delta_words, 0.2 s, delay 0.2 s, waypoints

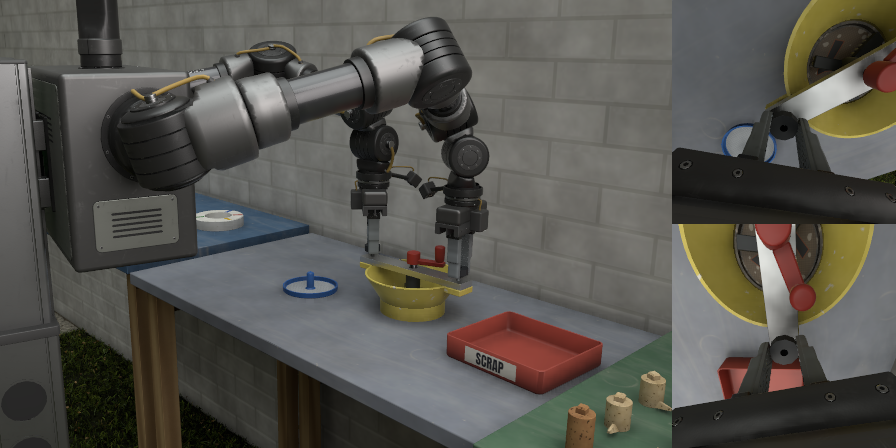R 224 399 1268, 0 100 0, 60 0 80, 29. L 75 398 1422, 0 100 0, 2 0 -100, 29. Base. Camera 508, 0 24 97, 100 0 0

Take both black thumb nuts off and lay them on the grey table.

R left 34 up 29 near 34 tipaway 0 close 10 L left 16 up 28 away 50 tipaway 0 close 10 B501500501
